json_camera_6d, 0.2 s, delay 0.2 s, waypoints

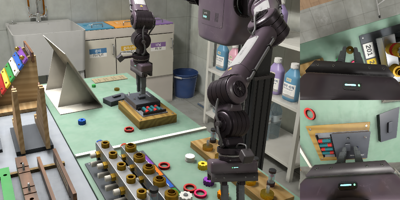R -36 -41 1508, 0 93 37, -45 -33 83, 23. L 198 263 880, 2 100 2, -100 2 -7, 23. Base. Camera 613, 0 -93 -37
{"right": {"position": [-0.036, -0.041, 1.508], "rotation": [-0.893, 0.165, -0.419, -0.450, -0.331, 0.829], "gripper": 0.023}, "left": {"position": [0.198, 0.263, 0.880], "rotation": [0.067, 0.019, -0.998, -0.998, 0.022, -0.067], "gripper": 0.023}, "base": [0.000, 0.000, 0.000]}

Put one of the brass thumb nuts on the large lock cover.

{"right": {"position": [-0.053, -0.058, 1.537], "rotation": [-0.826, 0.207, -0.524, -0.563, -0.307, 0.767], "gripper": 0.037}, "left": {"position": [0.191, 0.213, 0.911], "rotation": [0.155, 0.024, -0.988, -0.986, 0.061, -0.153], "gripper": 0.017}, "base": [0.000, 0.000, 0.000]}
